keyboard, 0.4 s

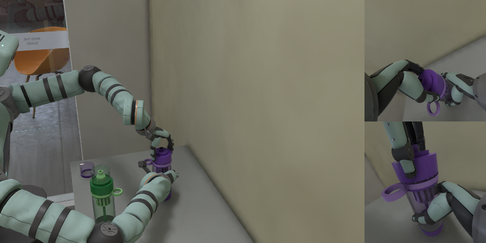R -69 728 1088, -43 55 71, 86 0 52, 51, tips 13 9 104, 18 71 105, 4 74 105. L -63 629 1078, -1 100 0, -72 -1 -70, 58, tips 15 -6 105, 17 -77 106, 3 -77 105. Base. Camera 1606, 0 43 90, 100 -1 0

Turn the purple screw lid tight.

R> x15 L> a1 w2 e46 x15
